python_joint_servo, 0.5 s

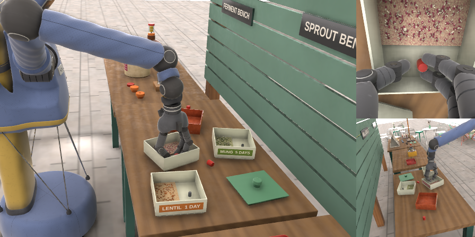R joints -2 122 -13 103 -62 27 91, 565 -752 37, 7 2 -100, 95 29 7, 18, tips 0 -21 175, 15 20 177, -15 19 177. Torso joints 443. Base. Camera 291 -1808 706, 23 87 -43, 97 -24 4
arm.servo_j([-0.037, 2.128, -0.225, 1.805, -1.091, 0.476, 1.591])
arm.gripper.move(0.018)
arm.move_thumb(0.000, -0.021, 0.175)
arm.move_index(0.015, 0.020, 0.177)
arm.move_middle(-0.015, 0.019, 0.177)
torso.move(0.443)
base.move(0.000, 0.000, 0.000)

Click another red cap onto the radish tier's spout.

arm.gripper.move(0.030)
arm.move_thumb(0.000, -0.027, 0.177)
arm.move_index(0.015, 0.025, 0.178)
arm.move_middle(-0.015, 0.025, 0.178)
